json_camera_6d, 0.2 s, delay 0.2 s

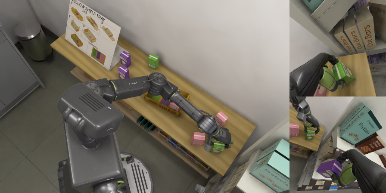R 313 428 969, 5 53 85, 86 -45 23, 35, tips 14 20 124, 24 70 125, 6 70 125, -10 43 56, -22 41 51. L 376 242 1258, 1 47 88, -98 -15 10, 52, tips 15 -13 124, 24 -80 125, 7 -80 125, -10 -40 64, -21 -40 58. Base. Camera 2116, -1 -47 -88
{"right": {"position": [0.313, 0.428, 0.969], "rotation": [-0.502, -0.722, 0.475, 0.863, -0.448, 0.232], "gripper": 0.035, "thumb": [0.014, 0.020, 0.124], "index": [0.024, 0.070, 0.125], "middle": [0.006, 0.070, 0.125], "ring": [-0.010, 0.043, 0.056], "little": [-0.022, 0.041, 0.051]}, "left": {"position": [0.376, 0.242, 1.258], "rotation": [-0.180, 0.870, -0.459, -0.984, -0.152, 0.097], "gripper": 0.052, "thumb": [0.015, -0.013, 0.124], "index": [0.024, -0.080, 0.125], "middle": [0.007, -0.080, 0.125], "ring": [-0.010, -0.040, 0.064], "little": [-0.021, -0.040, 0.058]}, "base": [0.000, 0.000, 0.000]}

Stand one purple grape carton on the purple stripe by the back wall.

{"right": {"position": [0.308, 0.434, 0.968], "rotation": [-0.488, -0.730, 0.478, 0.872, -0.435, 0.226], "gripper": 0.020, "thumb": [0.016, 0.031, 0.122], "index": [0.024, 0.063, 0.124], "middle": [0.006, 0.066, 0.123], "ring": [-0.011, 0.042, 0.056], "little": [-0.022, 0.041, 0.051]}, "left": {"position": [0.377, 0.237, 1.249], "rotation": [-0.188, 0.869, -0.458, -0.982, -0.160, 0.100], "gripper": 0.036, "thumb": [0.015, -0.025, 0.123], "index": [0.023, -0.075, 0.125], "middle": [0.007, -0.074, 0.124], "ring": [-0.010, -0.040, 0.060], "little": [-0.020, -0.040, 0.054]}, "base": [0.000, 0.000, 0.000]}
